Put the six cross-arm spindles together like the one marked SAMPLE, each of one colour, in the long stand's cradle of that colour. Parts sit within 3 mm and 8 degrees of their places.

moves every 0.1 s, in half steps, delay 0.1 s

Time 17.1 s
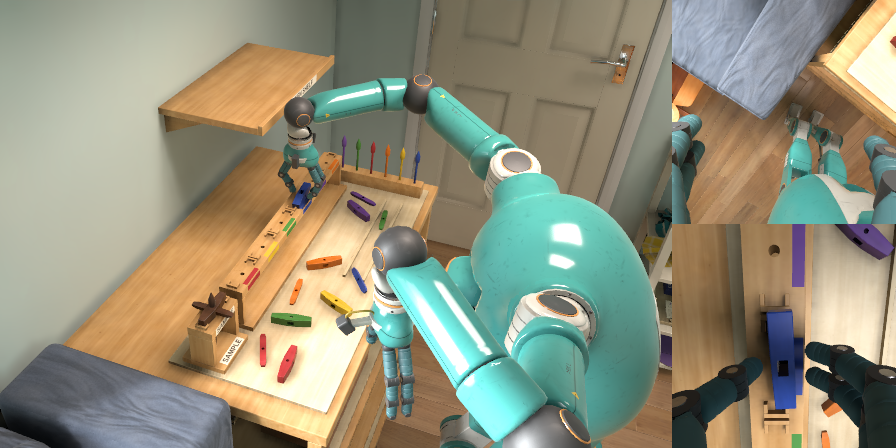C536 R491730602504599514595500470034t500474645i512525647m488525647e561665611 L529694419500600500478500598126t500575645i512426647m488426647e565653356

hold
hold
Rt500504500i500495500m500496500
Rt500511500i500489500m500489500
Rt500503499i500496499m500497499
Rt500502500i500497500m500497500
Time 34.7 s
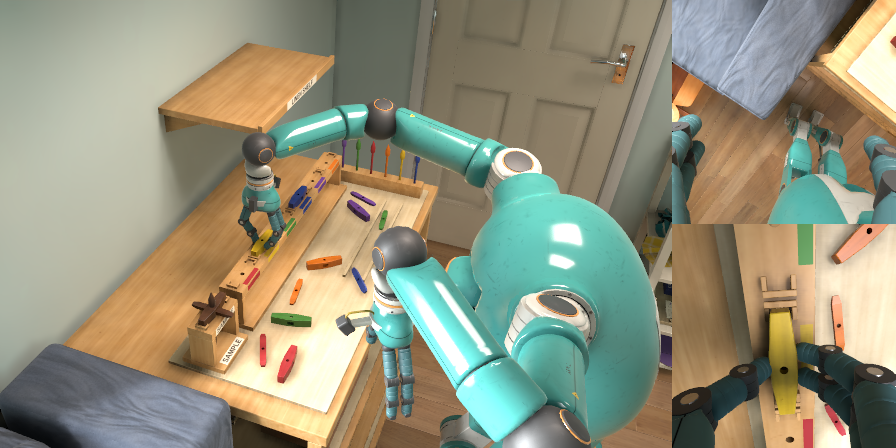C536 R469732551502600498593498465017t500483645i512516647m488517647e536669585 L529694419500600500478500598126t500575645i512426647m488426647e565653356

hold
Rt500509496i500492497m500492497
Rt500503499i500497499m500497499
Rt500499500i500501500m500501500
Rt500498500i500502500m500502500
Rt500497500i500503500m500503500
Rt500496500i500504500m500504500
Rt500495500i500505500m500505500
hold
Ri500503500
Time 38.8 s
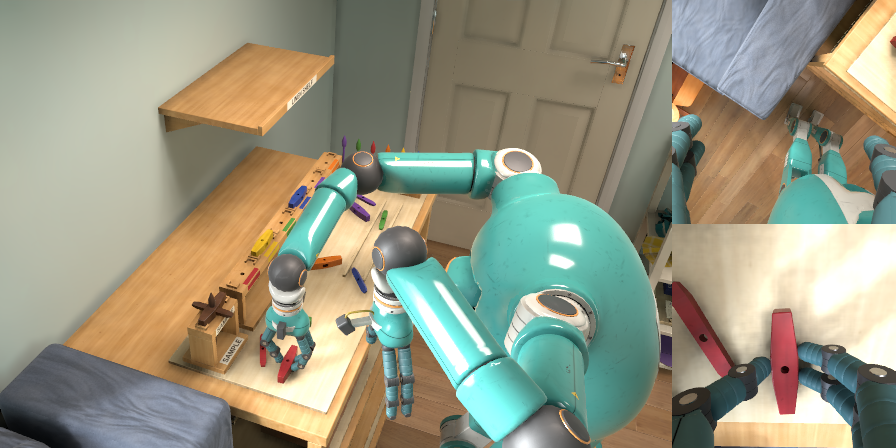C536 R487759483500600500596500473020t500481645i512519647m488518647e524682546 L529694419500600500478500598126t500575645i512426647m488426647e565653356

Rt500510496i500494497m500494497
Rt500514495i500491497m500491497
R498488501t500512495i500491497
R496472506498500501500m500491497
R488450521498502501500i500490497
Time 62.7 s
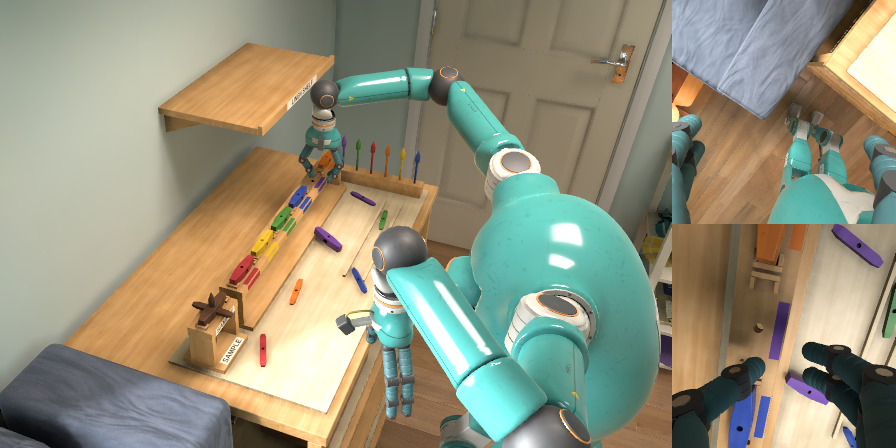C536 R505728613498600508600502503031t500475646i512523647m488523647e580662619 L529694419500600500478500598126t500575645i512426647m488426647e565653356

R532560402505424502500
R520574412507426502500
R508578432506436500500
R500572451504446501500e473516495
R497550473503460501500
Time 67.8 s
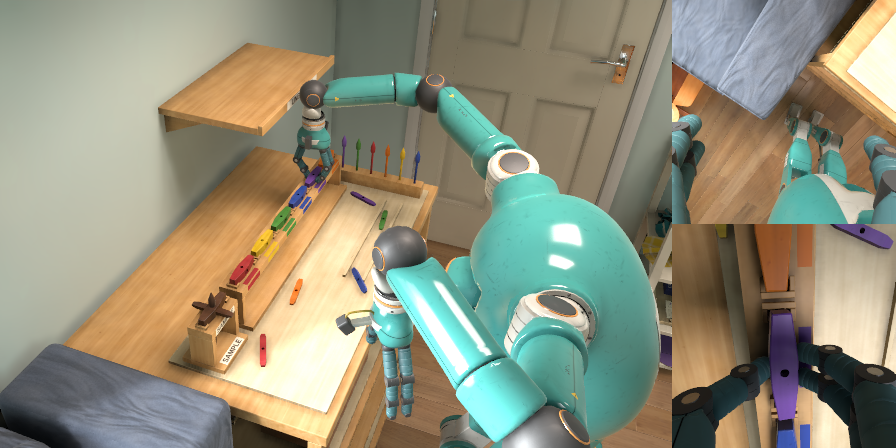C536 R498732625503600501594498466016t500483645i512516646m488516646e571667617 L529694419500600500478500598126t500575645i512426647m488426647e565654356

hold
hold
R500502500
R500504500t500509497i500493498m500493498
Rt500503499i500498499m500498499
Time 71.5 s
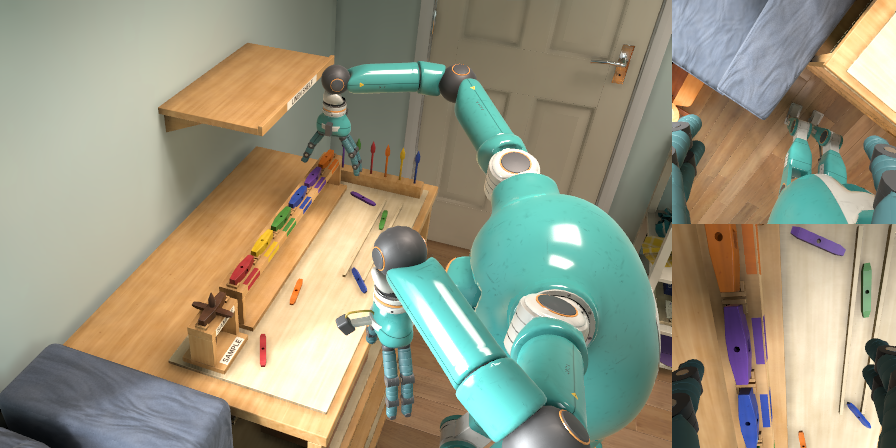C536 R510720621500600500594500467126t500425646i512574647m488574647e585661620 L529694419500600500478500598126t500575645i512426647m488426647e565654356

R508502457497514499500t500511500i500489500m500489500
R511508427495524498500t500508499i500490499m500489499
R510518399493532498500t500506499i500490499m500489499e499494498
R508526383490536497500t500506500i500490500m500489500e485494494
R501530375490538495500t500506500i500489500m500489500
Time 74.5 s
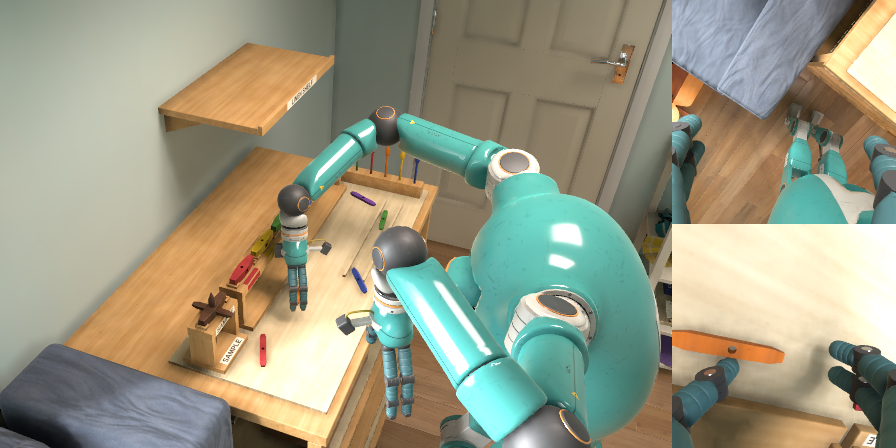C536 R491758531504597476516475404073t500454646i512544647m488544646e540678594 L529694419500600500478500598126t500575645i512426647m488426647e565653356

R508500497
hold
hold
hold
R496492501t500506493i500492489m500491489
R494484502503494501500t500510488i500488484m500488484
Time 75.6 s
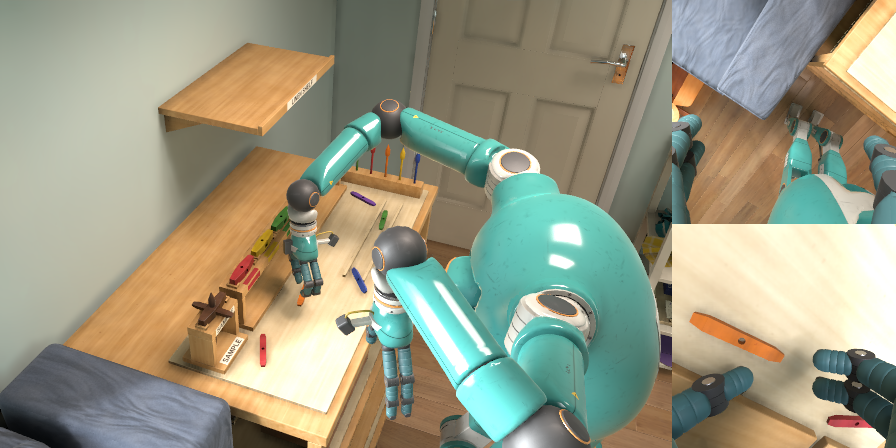C536 R497753533502599484552485416037t500471629i512525631m488525631e543672596 L529694419500600500478500598126t500575645i512426647m488426647e565653356

R513508525515418512500t500505501i500496500m500496500
R490518527513422508500t500506501i500498500
R475528526515428506500
R475528519512448504500t500504500
R481520511507470502500t500500499i500498500m500499500
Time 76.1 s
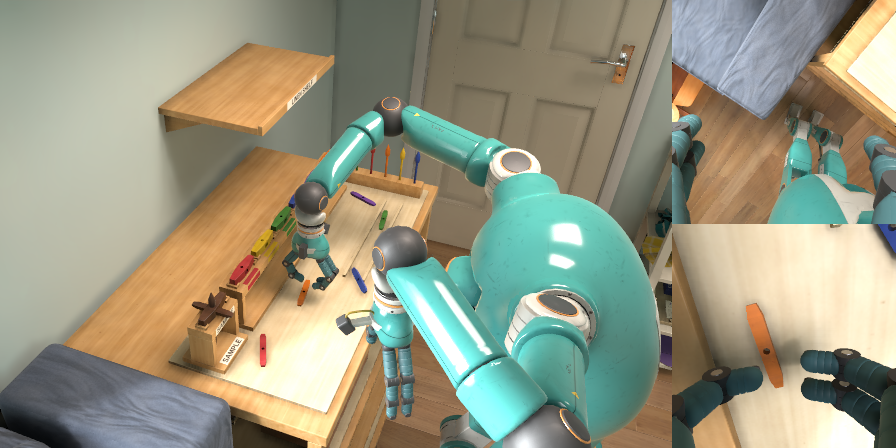C536 R497756539500600497594499466026t500477630i512520631m488520630e542673595 L529694419500600500478500598126t500575645i512426647m488426647e565653356

R489510504503486501500t500502498i500496499m500496499
Rt500501500i500499500m500499500
Rt500504499i500498499m500498499
Rt500501501i500502501m500502501
R500502500i500502500
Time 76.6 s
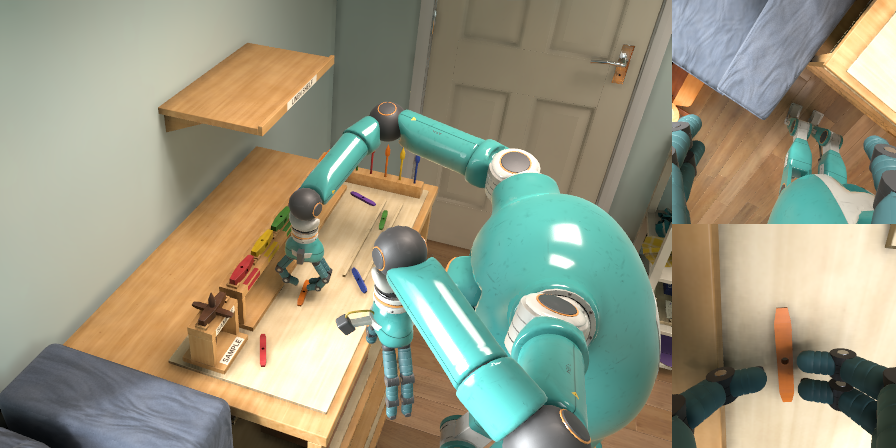C536 R494759541500600500598500480021t500479629i512517630m488517630e541675594 L529694419500600500478500598126t500575645i512426647m488426647e565653356

R501514502
R503526501i500501500
R502530499
R500528500t500505500i500496500m500495500
R498518501i500495500e496504495
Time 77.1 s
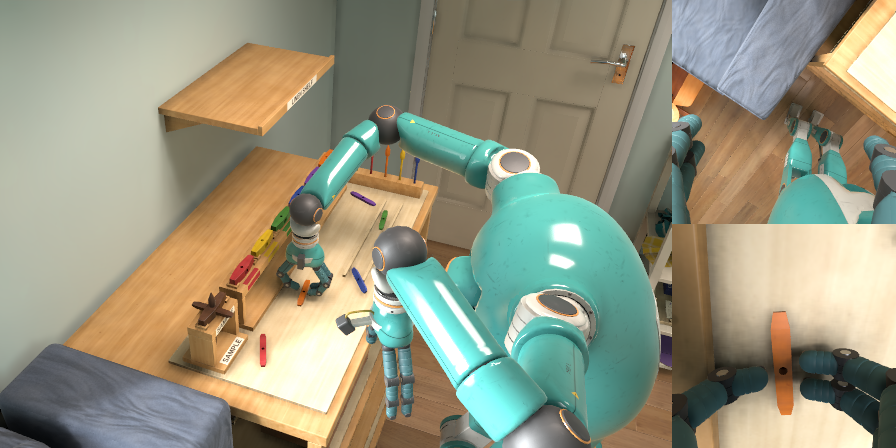C536 R494763541500600500598500480022t500480630i512519630m488519631e541678594 L529694419500600500478500598126t500575645i512426647m488426647e565653356

R500508500t500505500i500495500m500494500
Rt500503500i500495500m500495500
Rt500503500i500495500m500495500
Rt500500499i500499499m500499499
Rt500504496i500496497m500496497
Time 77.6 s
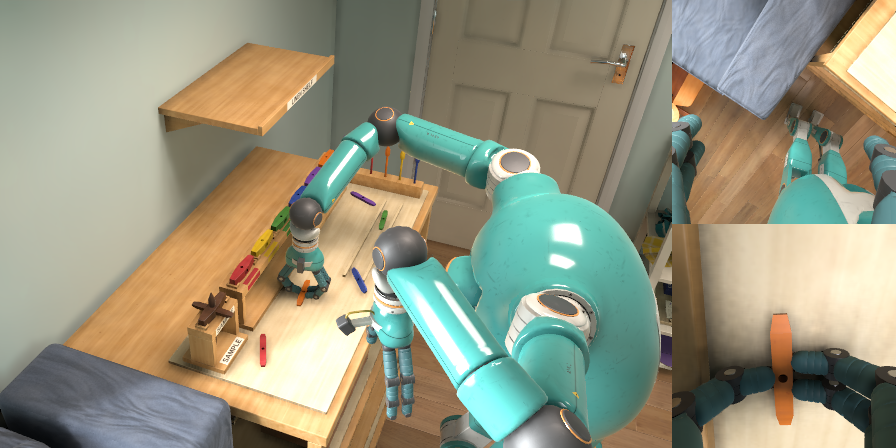C536 R494765541499600500598501480011t500485630i512513631m488513631e540678593 L529694419500600500478500598126t500575645i512426647m488426647e565653356

Rt500509494i500493496m500492496
R501494502t500511494i500492496m500491496
R501484504500502500500i500491496m500491496
R509478514500510500500t500511494m500490495
R519474531500520500500i500491496
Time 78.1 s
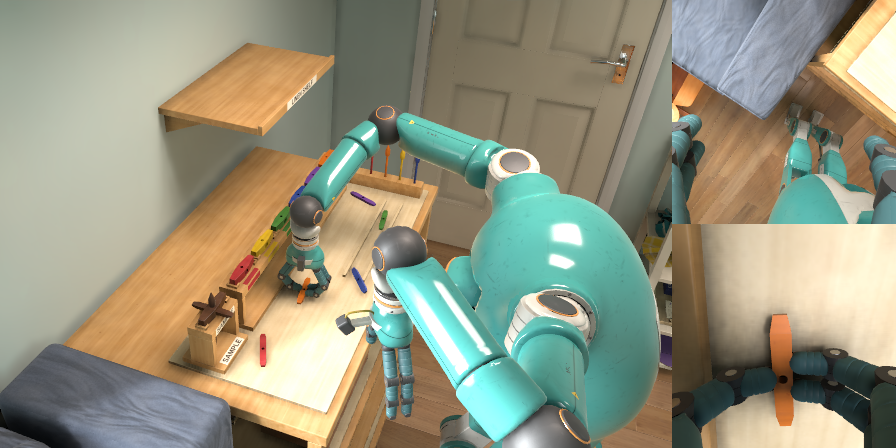C536 R495763542500600500598500478009t500486628i512512629m488512630e540677594 L528694419500600500478500598126t500575645i512426647m488426647e565653356

R534468556500532500500
R544464578499542498500
R549460593499548498500
R552460602499552498500
R550462608500554500500e596464558
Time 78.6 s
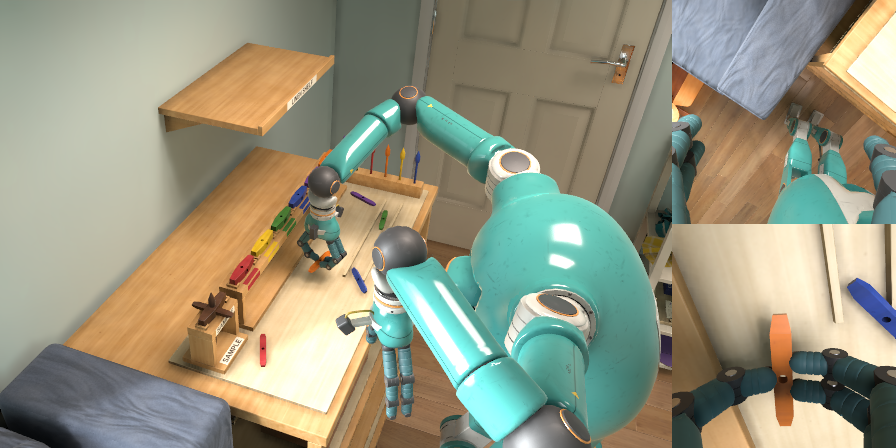C536 R505754561500600500583500445009t500486628i512512630m488512630e555670607 L529694419500600500478500598126t500575645i512426647m488426647e565653356

R547464611500554500500
R542464610499552498500
R539466613499552498500
R536468615501552497500
R532468616502552499500
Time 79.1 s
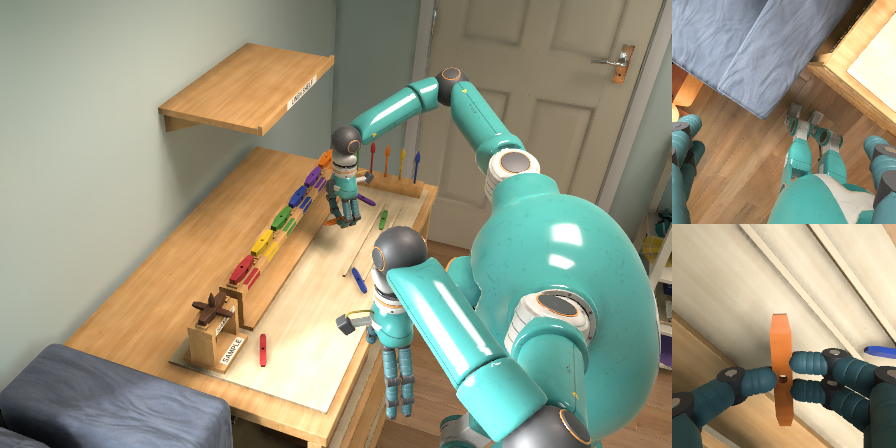C536 R518744592500600500545500411009t500486628i512512630m488512630e581663620 L529694419500600500478500598126t500575645i512426647m488426647e565653356

R528470617500552500500
R526474618500554500500
R521476622500554500500
R516476619500554500500
R509480607502548499500
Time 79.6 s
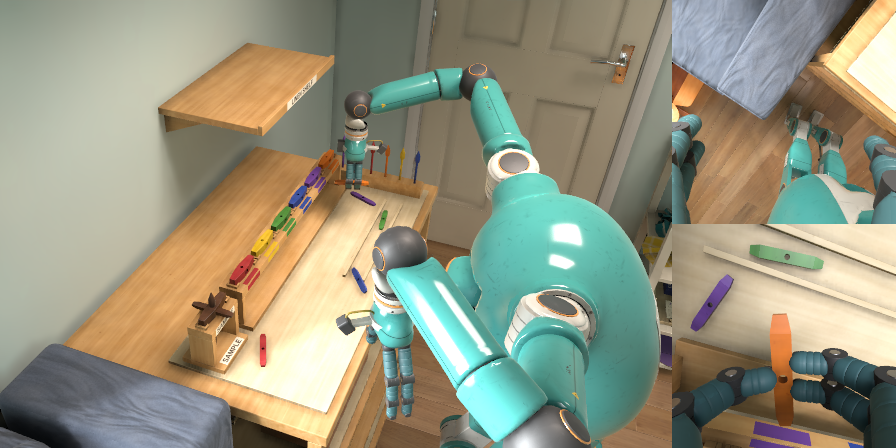C536 R525736625499600499496499400009t500486628i512512630m488512630e598661623 L529694419500600500478500598126t500575645i512426647m488426647e565653356

R505486587501542497500
R498492560500532500500
R495496535500522500500
R497498516502512499500
hold
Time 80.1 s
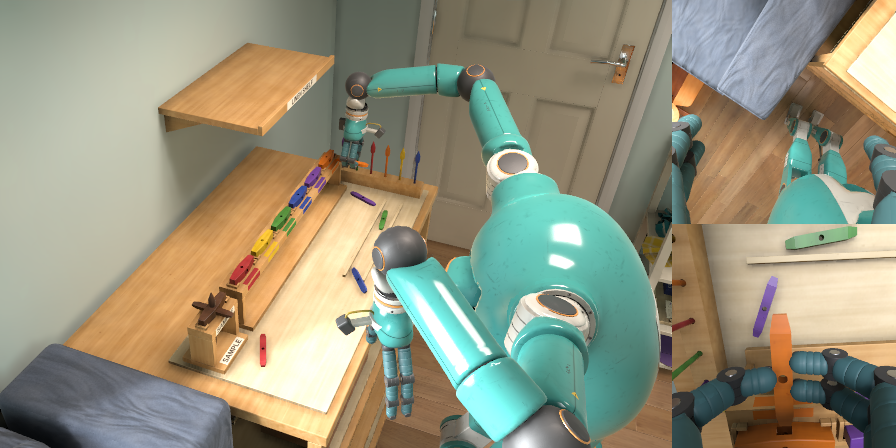C536 R525733642500600499465499406009t500486628i512512630m488512630e597662623 L529694419500600500478500598126t500575645i512426647m488426647e565653356

hold
R490512501504498501500
R483524506508496499500e478500497
R479520507
R475504509
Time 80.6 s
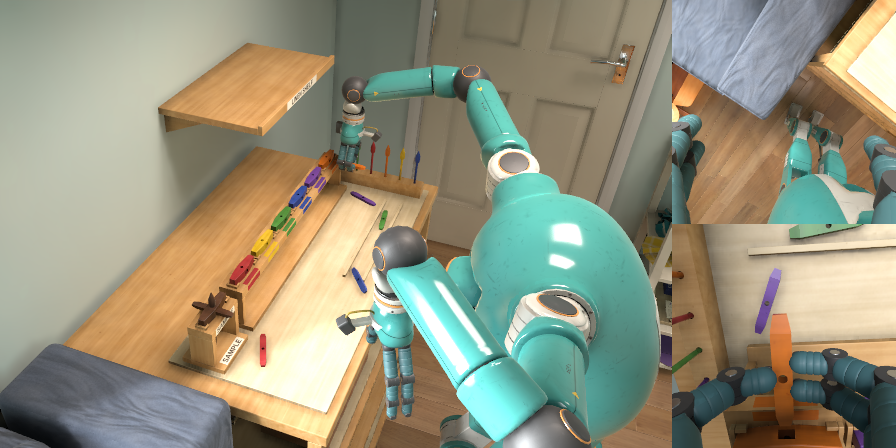C536 R523736643500600503466503406009t500486628i512512630m488512630e594662623 L529694419500600500478500598126t500575645i512426647m488426647e565653356

R475500509
R470498510
R472500510
R475502509
R487500505
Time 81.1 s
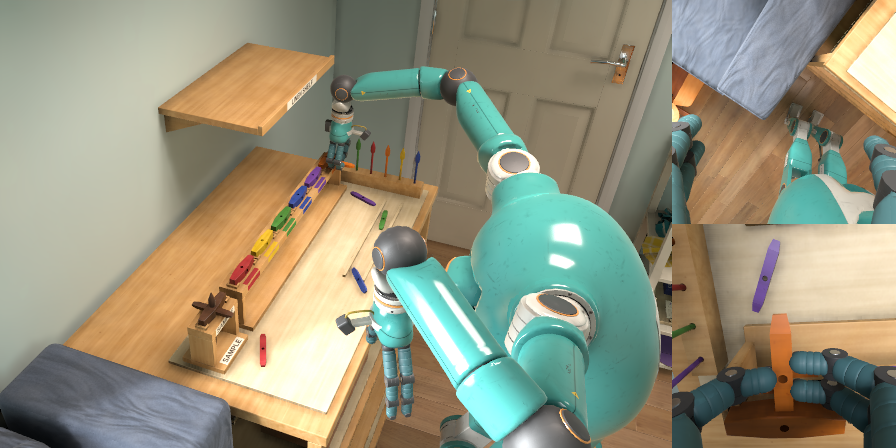C536 R516737646500600503466503406009t500486628i512512630m488512630e586664621 L528694419500600500478500598126t500575645i512426647m488426647e565653356

hold
hold
Rt500505498i500495498m500495498
R498500501t500500499i500499500m500499500
Rt500498500i500501500m500501500
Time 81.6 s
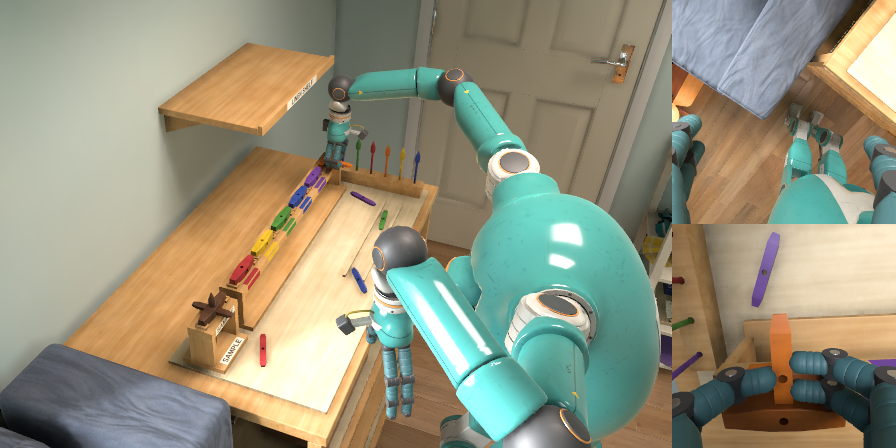C536 R515737646500600503466503406009t500486629i512512630m488512630e584664621 L529694419500600500478500598126t500575645i512426647m488426647e565653356

R500500500t500497500i500503500m500503500
Rt500497500i500504500m500504500
Rt500493500i500508500m500509500
Rt500494500
Ri500505500
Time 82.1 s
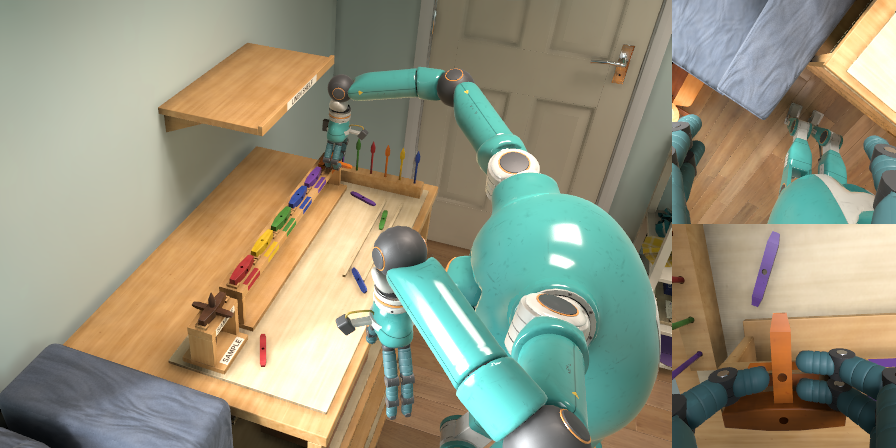C536 R515736646500600503466503406022t500479629i512518630m488518630e584664621 L529694419500600500478500598126t500575645i512426647m488426647e565653356

hold
Rt500500501
hold
R501500502
R508500499
R521500493
R537500485
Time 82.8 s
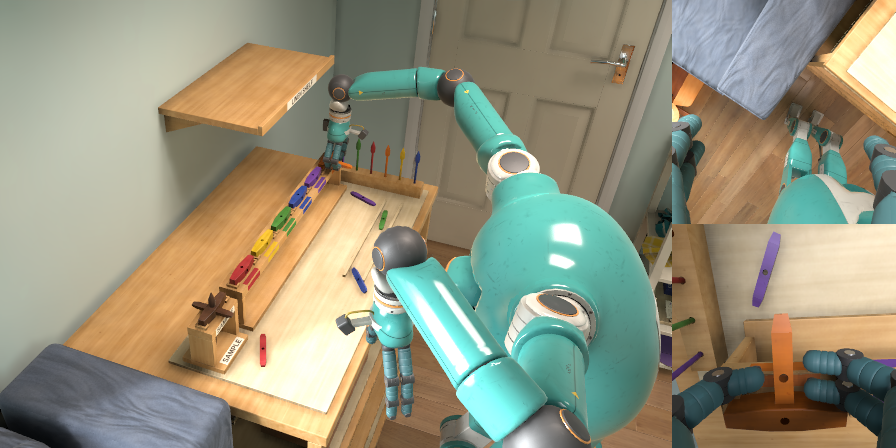C536 R515737646500600503466503406027t500477630i512521630m488522630e585664621 L528694419500600500478500598126t500575645i512426647m488426647e565653356

R556500478
R564500476
R560500477
R544504493497502499500
R528508520496502499500
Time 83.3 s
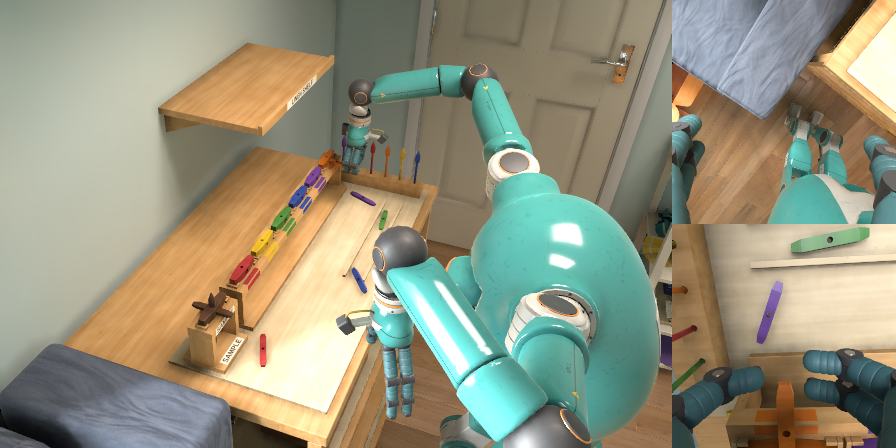C536 R529736641500600504466504406027t500477630i512521630m488522630e600661623 L529694419500600500478500598126t500575645i512426647m488426647e565653356

R509508533494502500500
R492502530496502501500
R479498520
R471496514
R469496513
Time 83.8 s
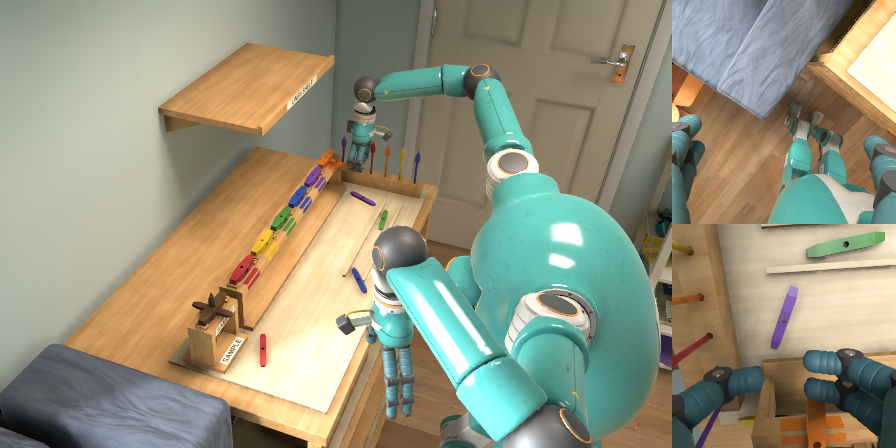C536 R531737647500600501464500407027t500477630i512521630m488522630e600662623 L529694419500600500478500598126t500575645i512426647m488426647e565653356

R470496510
R481498507
hold
R506500500
R517500494
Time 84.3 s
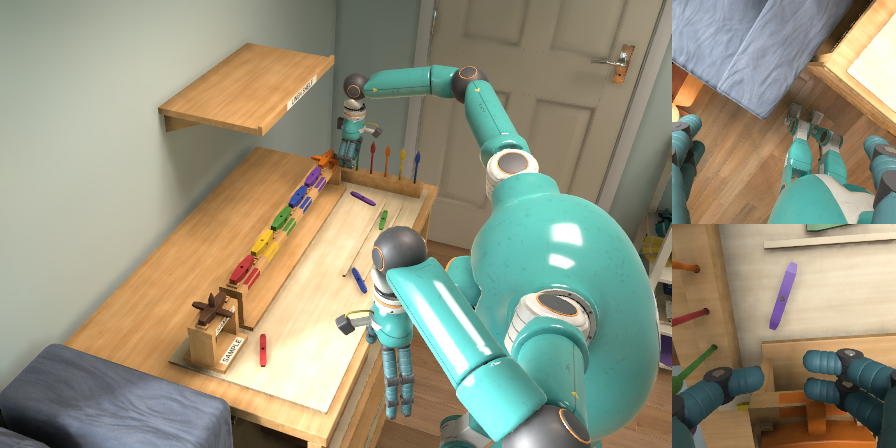C536 R525737649500600501464500407027t500477630i512521630m488522630e594663623 L529694419500600500478500598126t500575645i512426647m488426647e565653356

R517500494
hold
R502500499
hold
hold
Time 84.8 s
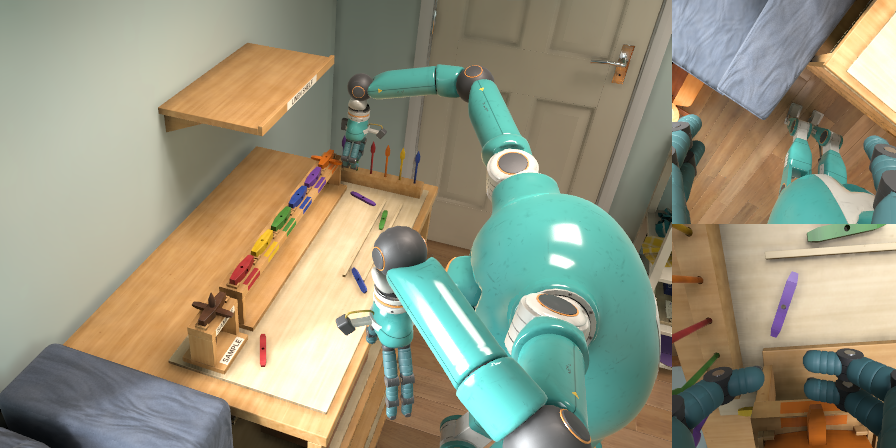C536 R527737648500600501464501407027t500477630i512521630m488522630e596662623 L529694419500600500478500598126t500575645i512426647m488426647e565653356

R509496497t500502499i500499500m500499500
R518496492498502501500t500506498i500496499m500496499
R520502478498514501500t500502499i500499500m500499500
R521518469500526500500t500505498i500496498m500496498
R527548467499534498500t500499500i500499500m500499500
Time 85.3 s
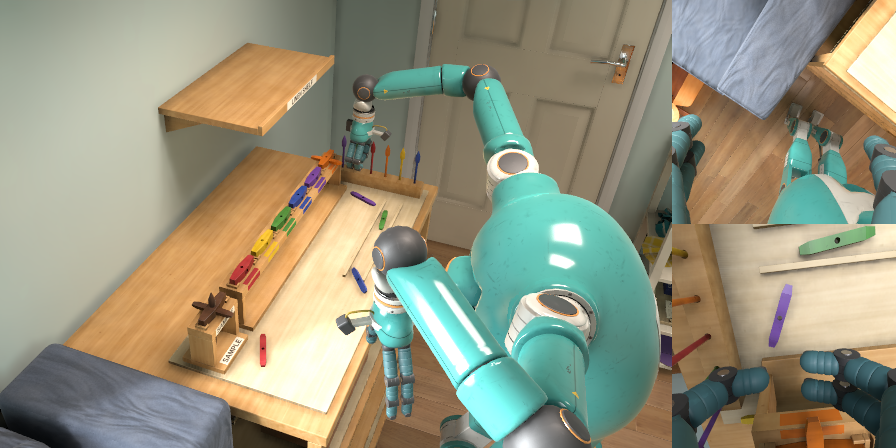C536 R531737645499600500458500409022t500481628i512519630m488520630e600662623 L529694419500600500478500598126t500575645i512426647m488426647e565653356

R535574473499538498500t500503499i500496499m500496499
R538582481500534500500t500499501i500500501m500500501
R535574490498526501500t500498501i500501501m500501501
R524554496498516501500
R512534498500510500500t500498501
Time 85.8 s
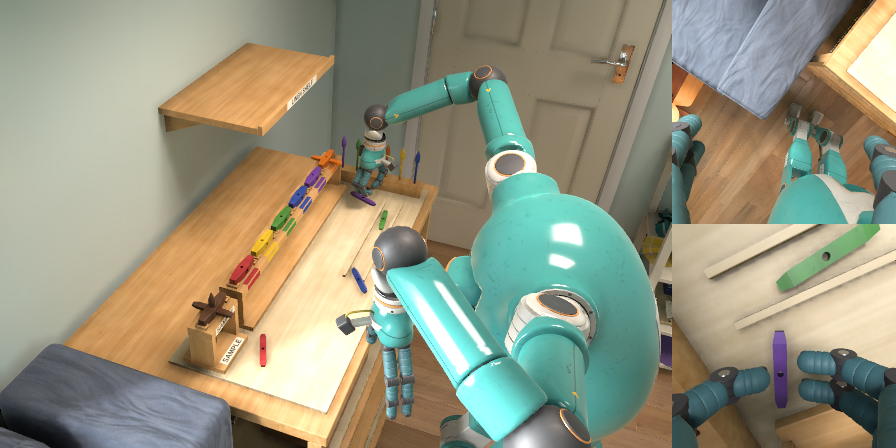C536 R540756640500600500434500425020t500481629i512518630m488518630e604662623 L529694419500600500478500598126t500575645i512426647m488426647e565653356

R504516501
hold
hold
hold
R500512500
R499526498500498500500
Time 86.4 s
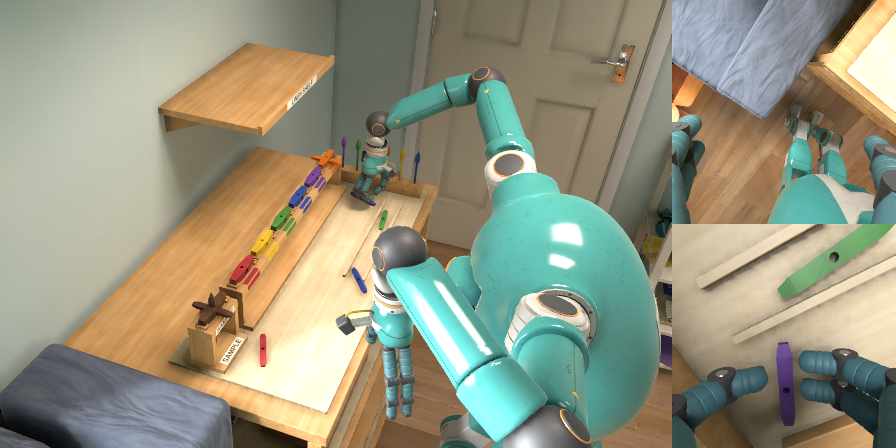C536 R541759639500600500431500427022t500480629i512518630m488519630e604663624 L529694419500600500478500598126t500575645i512426647m488426647e565653356

R501532497
R502528499t500505500i500496500m500496500
R501518502t500506500
R500508500i500495500m500495500
Rt500503500i500495500m500495500
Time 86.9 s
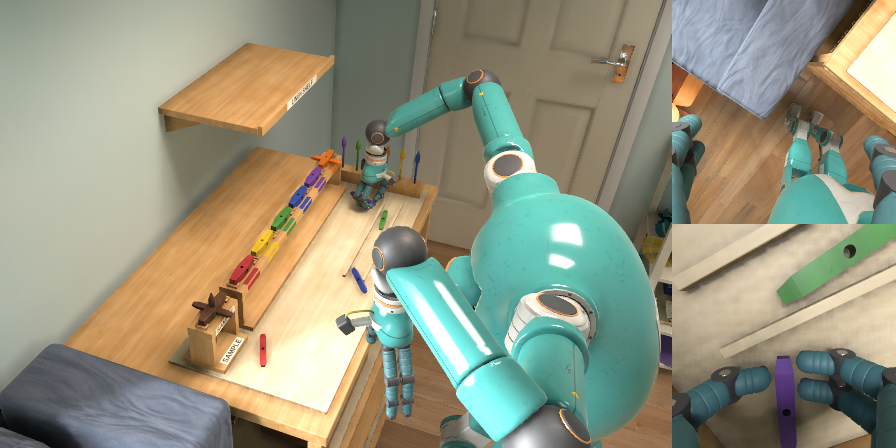C536 R541765639500600500432500427016t500483629i512516630m488516630e601665624 L529694419500600500478500598126t500575645i512426647m488426647e565653356

Rt500502501
Rt500497500i500496500m500501500
Rt500500499i500499499m500499499
R500502500t500505496i500496497m500495497
R502494499t500511494i500493496m500491496
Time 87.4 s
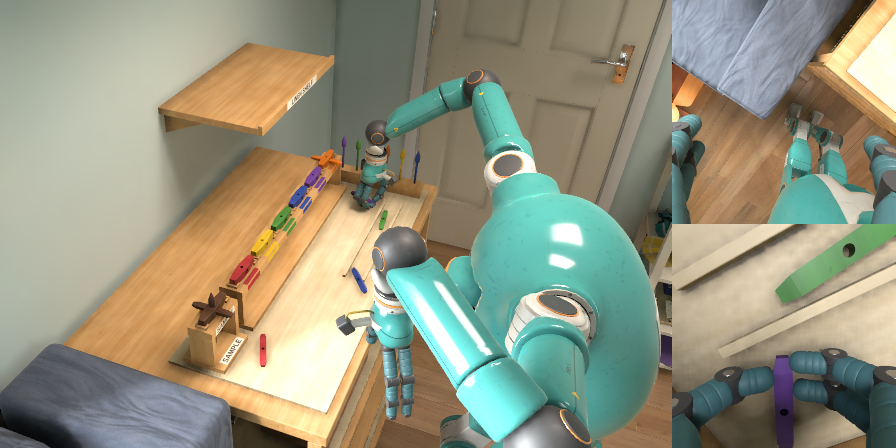C536 R541765639500600500432500427011t500484629i512512630m488514630e601665624 L529694419500600500478500598126t500575645i512426647m488426647e565653356

R501482497500498500500t500511494m500491496
R499464485500494500500t500511495i500491496m500491496
R497452472500488500500
R490436453500482500500m500490496
R482422436500476500500i500490495m500490495
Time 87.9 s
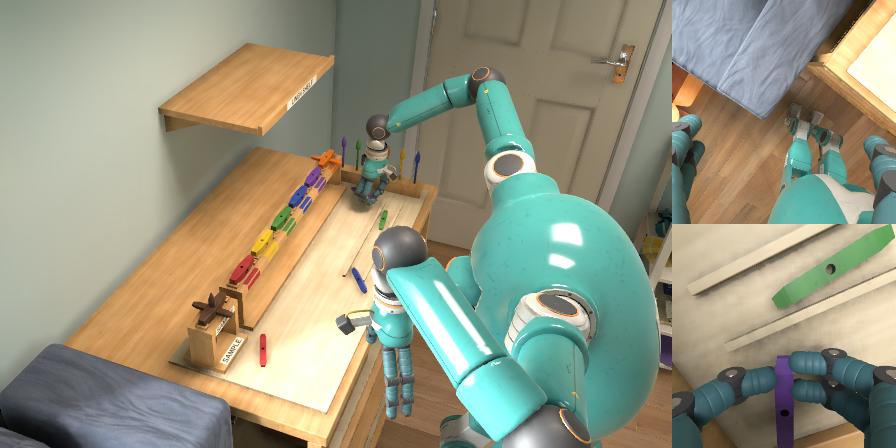C536 R540759636500600500436500423008t500487628i512511630m488512630e604663623 L529694419500600500478500598126t500575645i512426647m488426647e565653356

R467416429500470500500
R454420429499466498500
R446436441499466498500
R442454455498470501500
R453474474498478501500
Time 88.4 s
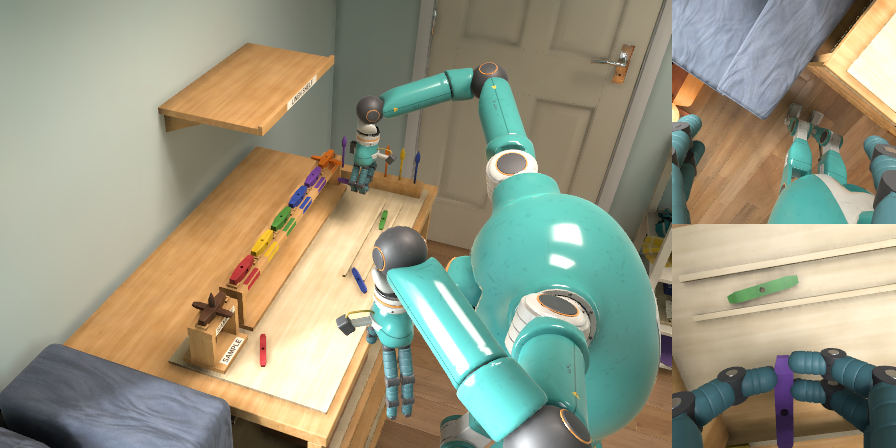C536 R531738619500600501459501409008t500486629i512511630m488512630e603660623 L529694419500600500478500598126t500575645i512426647m488426647e565653356

R466488488500486500500
R484496497500492500500
hold
R500500500
hold
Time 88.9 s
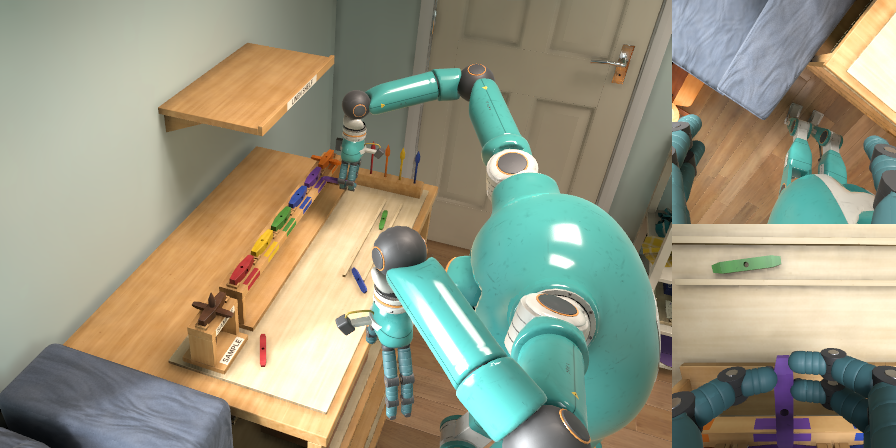C536 R523734615500600500471500404008t500486629i512511630m488512630e596661623 L529694419500600500478500598126t500575645i512426647m488426647e565653356

R498502501
R493510505500504500500
R486518507500506500500
R480514509
R475504509
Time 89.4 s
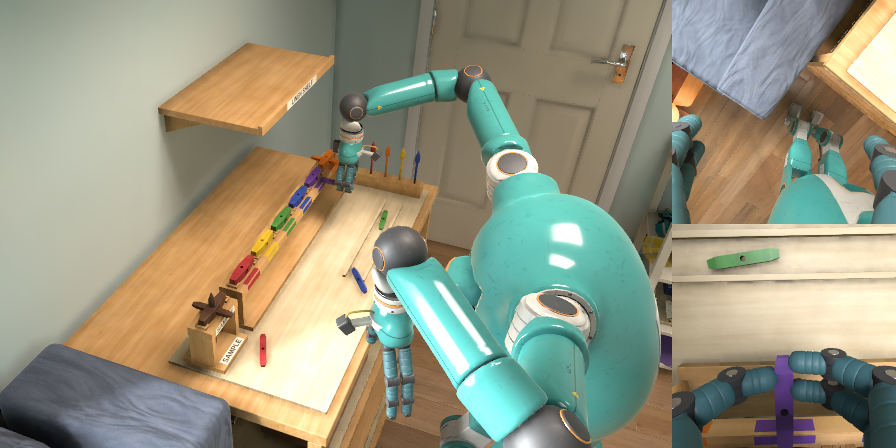C536 R521736616500600500468500405008t500486629i512511630m488512630e595662623 L529694419500600500478500598126t500575645i512426647m488426647e565653356

R470500510
R464500512
R458500514e461504490
R453500518
R455498518
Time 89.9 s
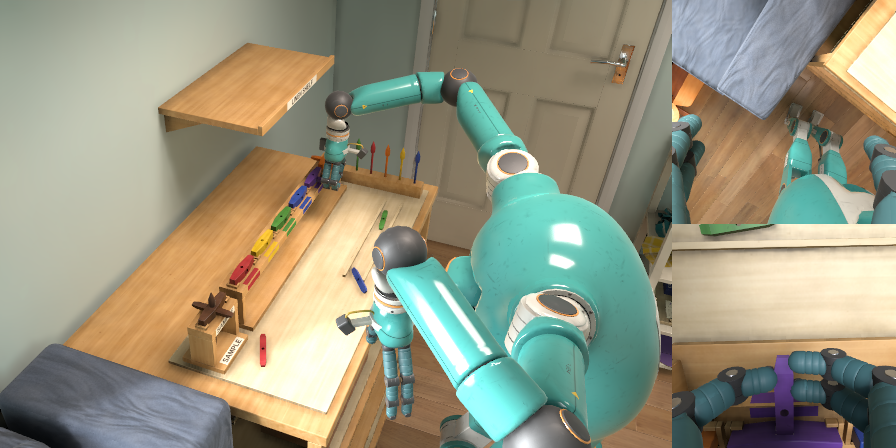C536 R511737620500600500468500405008t500486629i512511630m488512630e586664622 L529694419500600500478500598126t500575645i512426647m488426647e565653356

R466500512
R481500507
hold
hold
hold
Rt500506497i500495497m500495497
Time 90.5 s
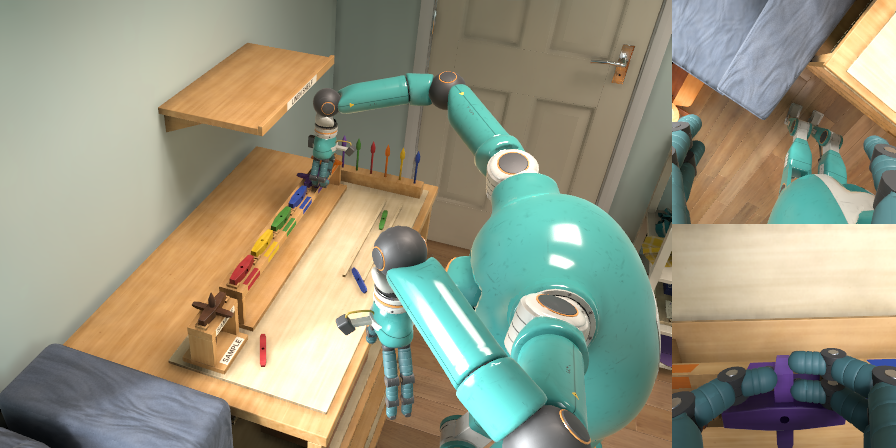C536 R505736622500600500468500405008t500486629i512511630m488512630e579666620 L529694419500600500478500598126t500575645i512426647m488426647e565653356

Rt500499500i500499500m500499500
Rt500498500i500501500m500501500
Rt500497500i500503500m500503500
Rt500497500i500504500m500504500
Rt500495500i500506500m500506500
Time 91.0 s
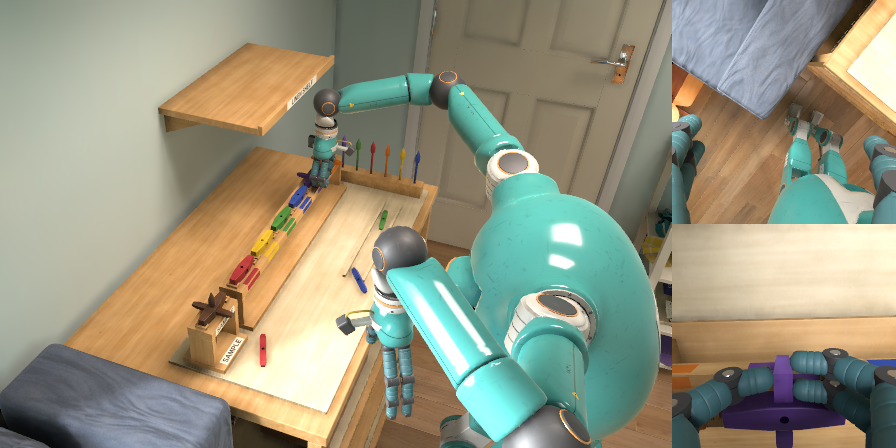C536 R505736622500600500468500405013t500484629i512513630m488514630e579666620 L529694419500600500478500598126t500575645i512426647m488426647e565653356

Rt500497500i500505500
Rm500503500
Ri500502500
hold
R502496499t500500501
R506490498
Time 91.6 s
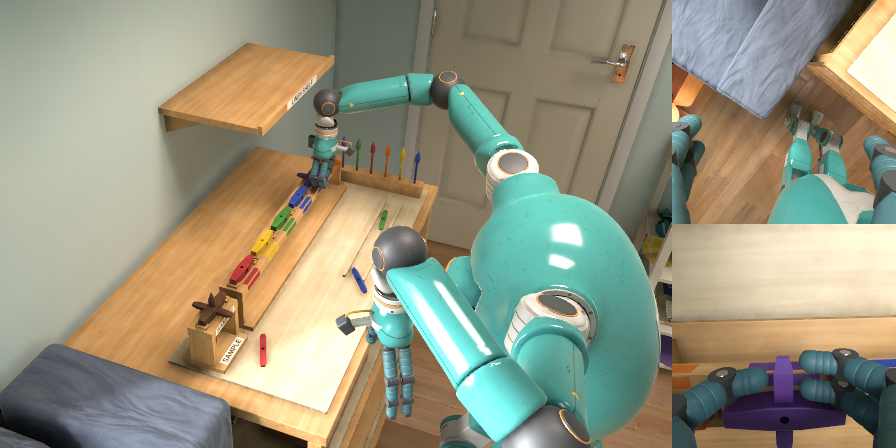C536 R505736622500600500468500405022t500480629i512519631m488519631e579666620 L529694419500600500478500598126t500575645i512426647m488426647e565653356

R511484496500490500500t500502500i500499500m500499500
R517484494500472500500t500505498i500496499m500496499
R530488494501450502500t500502499i500498499m500498499
R546494492501432502500t500505498i500496498m500496498
R560502496500424500500t500500501i500499500m500499500
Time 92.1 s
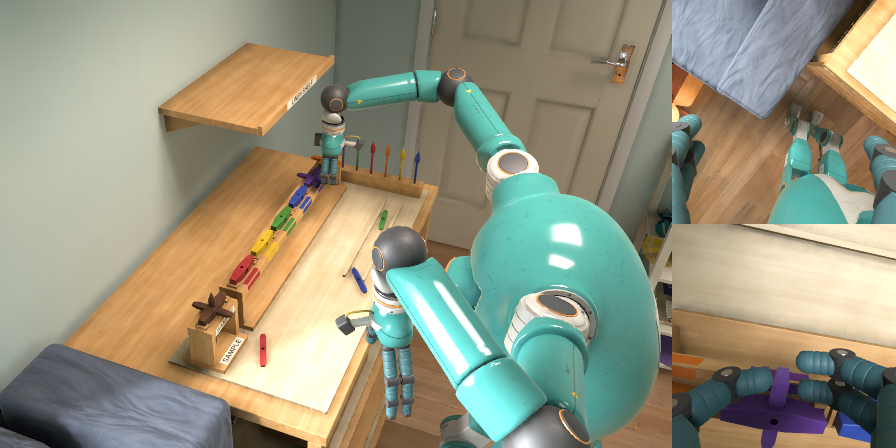C536 R511733621499600500495500400016t500483628i512516630m488517630e584664621 L528694419500600500478500598126t500575645i512426647m488426647e565653356

R571516499500422500500t500503499i500497499m500497499
R580530504500420500500t500498501i500501501m500501501
R585542508500420500500t500498501
R587554514500422500500
R589566518500422500500i500501501m500501501
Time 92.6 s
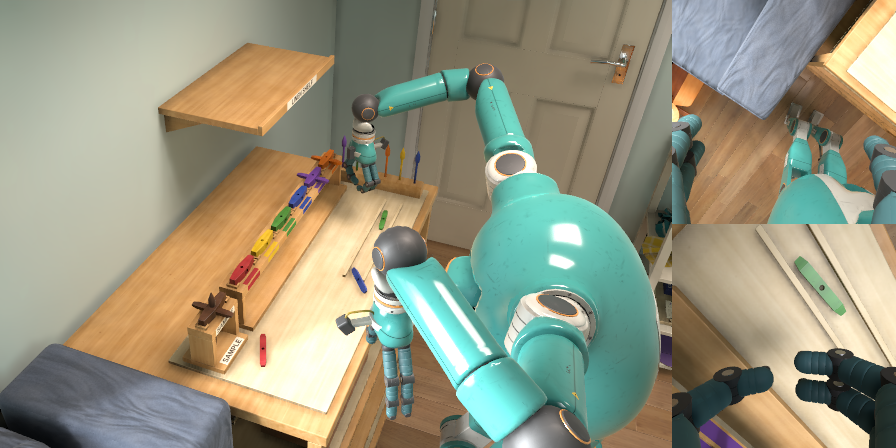C536 R532740621499600500564500424015t500483629i512516630m488516630e602661623 L529694419500600500478500598126t500575645i512426647m488426647e565653356

R581568519502428499500
R565560518502438499500
R545546514500452500500
R524530509500466500500
R512516504500480500500
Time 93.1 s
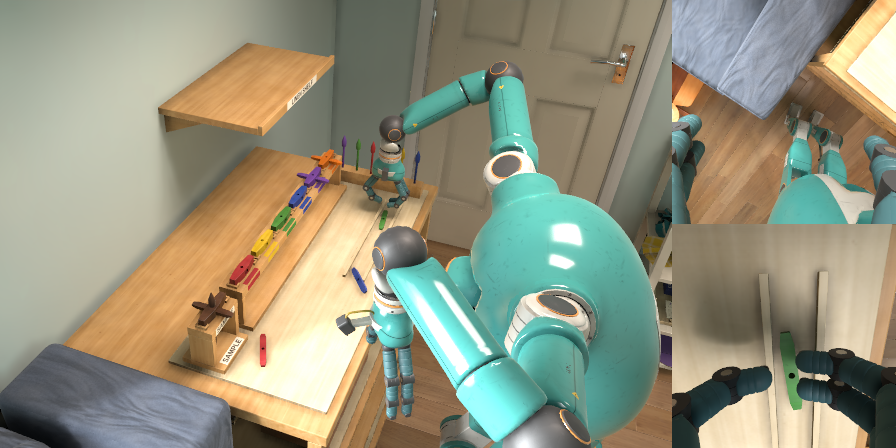C536 R549756626500600500596500471017t500483629i512516631m488517631e613659622 L529694419500600500478500598126t500575645i512426647m488426647e565653356

hold
R500502500
hold
hold
R499512503500498500500
R499526503
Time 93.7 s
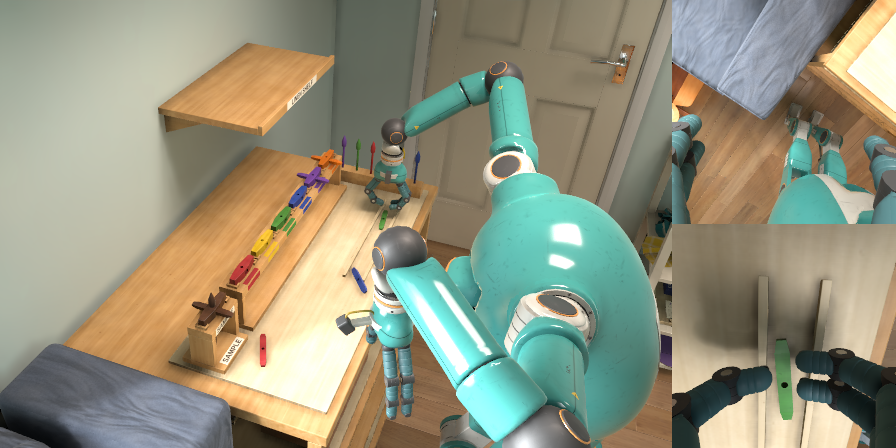C536 R550757626500600500597500476017t500483629i512516631m488517631e613659622 L529694419500600500478500598126t500575645i512426647m488426647e565653356

R501532502
R501528502
R503518501500504500500
R502508499501508502500
R508506499500512500500
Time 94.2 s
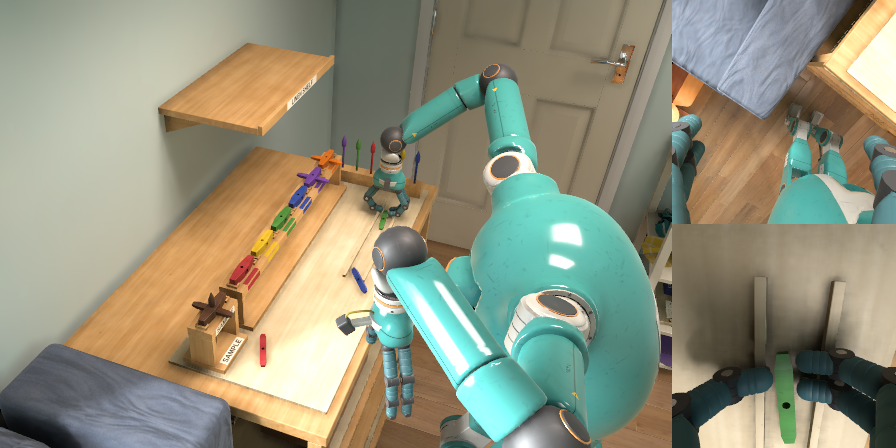C536 R550764626500600500597500476016t500483628i512516631m488517631e610660623 L529694419500600500478500598126t500575645i512426647m488426647e565653356

R512506498499516498500t500499502
Rt500499502
R508506499499504498500t500503502i500496500m500496500
R506506500t500504501i500495500m500495500
Rt500504501i500495500m500495500
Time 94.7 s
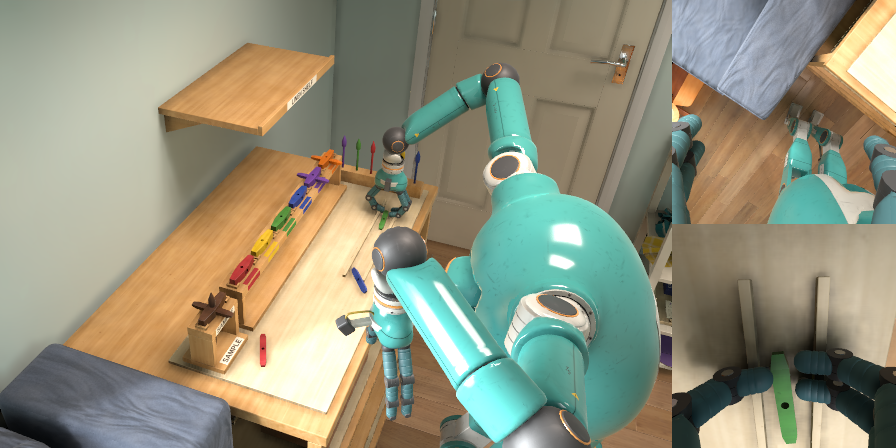C536 R551764626499600500595501468013t500485629i512514630m488514630e611660622 L529694419500600500478500598126t500575645i512426647m488426647e565653356

Rt500503500i500496500m500495500
Rt500498500i500496500m500500501
Rt500501499i500499499m500498499
Rt500506496i500496497m500495497
Rt500511494i500493496m500492496
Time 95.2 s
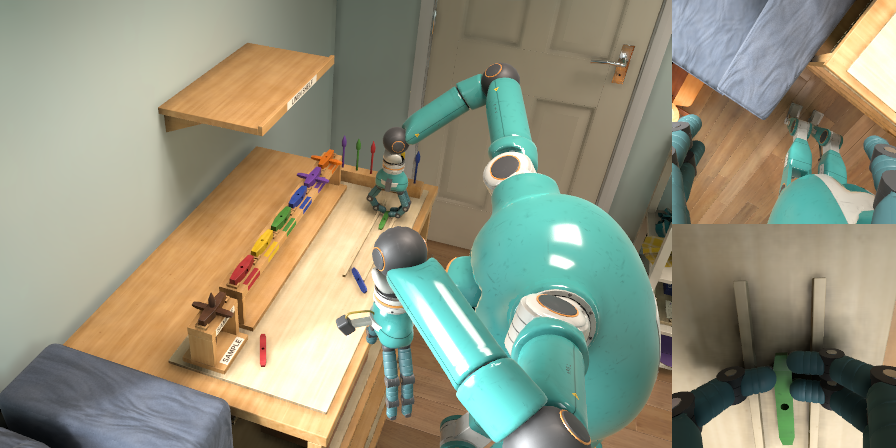C536 R552764626500600500595500468008t500486629i512510630m488511630e611660622 L529694419500600500478500598126t500575645i512426647m488426647e565653356

Rt500512493i500492495m500491495
Ri500491495m500490495
Rt500512493i500490495
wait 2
R500496500
R499486498500504500500
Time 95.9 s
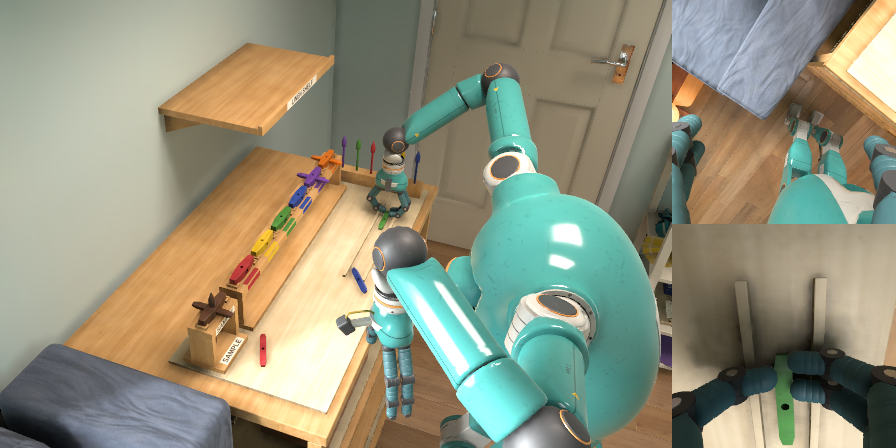C536 R552764626500600500595500468007t500486629i512511630m488512630e611660622 L529694419500600500478500598126t500575645i512426647m488426647e565653356

R493476486500514500500
R484468467500526500500
R471458447500540500500
R458448428499552498500
R447446415499562498500
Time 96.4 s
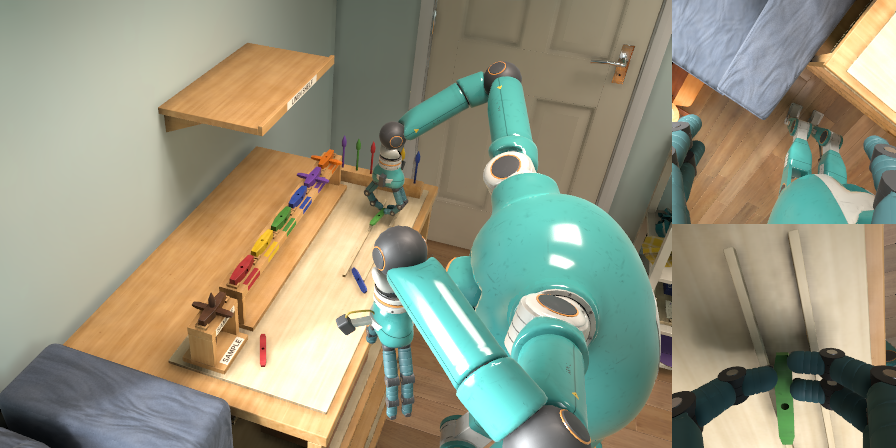C536 R545753615500600500581500441007t500486629i512510630m488511630e611659622 L529694419500600500478500598126t500575645i512426647m488426647e565653356

R441446408499566498500
R438448405497566499500
R433452405497566499500e421510498
R429456406499564498500
R425458405500564500500
